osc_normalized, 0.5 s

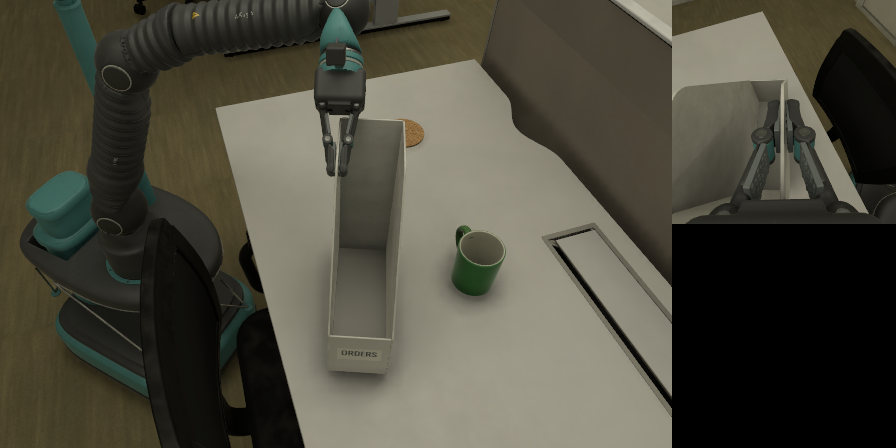R 627 -8 999, 36 -77 -53, -91 -42 0, 3. Camera 878 -487 1508, -30 57 -76, 89 46 0

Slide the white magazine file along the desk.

[-0.342, 0.158, -0.043, -0.002, -0.007, -0.153, 1.00]
